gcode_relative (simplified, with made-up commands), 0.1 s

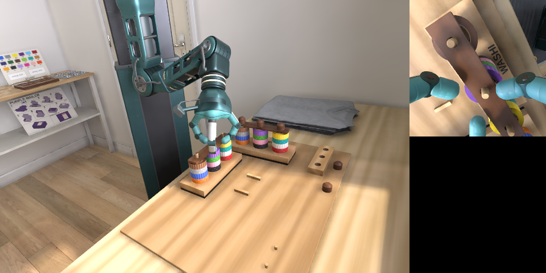R 318 105 101, -2 -5 -100, -92 40 0, 44, tips 0 -30 136, 26 15 136, -26 15 137. Base. Camera 893 -65 436, -87 22 -45, 29 95 -10

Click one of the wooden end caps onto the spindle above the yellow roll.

G91 G1 X8.5 Y12.1 Z2.7 A0.3 B-0.2 C1.3 S35.9
M100 (thumb) 0.0 1.7 0.0
